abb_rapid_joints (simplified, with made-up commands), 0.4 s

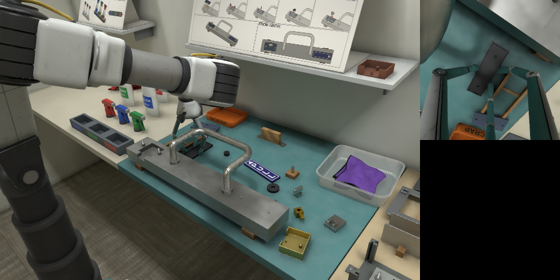R joints 66 20 -96 90 66 -77 -13, 548 -3 12, 0 0 -100, 5 100 0, 47, tips 0 -37 199, 22 14 198, -23 15 198. Torso joints 451. Base. Camera -146 -763 672, 61 59 -52, 66 -75 -8
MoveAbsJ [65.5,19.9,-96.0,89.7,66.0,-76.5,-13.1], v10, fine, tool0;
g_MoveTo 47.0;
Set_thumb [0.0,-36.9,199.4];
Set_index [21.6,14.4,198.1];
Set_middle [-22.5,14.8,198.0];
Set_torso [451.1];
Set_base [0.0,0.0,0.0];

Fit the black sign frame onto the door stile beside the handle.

MoveAbsJ [67.6,21.0,-94.5,93.0,67.7,-79.3,-12.1], v60, fine, tool0;
g_MoveTo 31.7;
Set_thumb [0.0,-20.2,196.3];
Set_index [22.3,2.8,196.9];
Set_middle [-22.3,2.2,196.0];
Set_base [0.0,-0.2,0.0];
